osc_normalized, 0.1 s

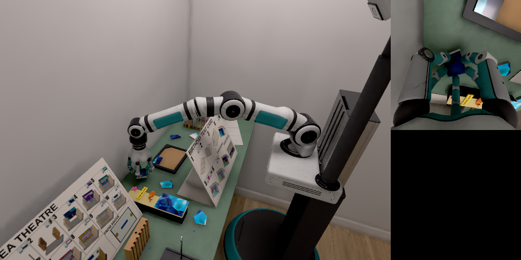R 727 298 48, 0 0 -100, -81 59 0, 44, tips 0 -31 146, 26 -6 146, 18 21 145, -18 26 146, -26 -9 146. Base. Camera 214 984 841, 28 -79 -55, -93 -37 4

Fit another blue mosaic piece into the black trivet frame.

[-0.002, -0.001, 0.000, 0.000, 0.000, 0.000, 0.63, 0.000, 0.000, 0.000, 0.000, 0.000, 0.000, 0.000, 0.000, 0.000, 0.000, 0.000, 0.000, 0.000, 0.000, 0.000, 0.000, 0.000, 0.000]
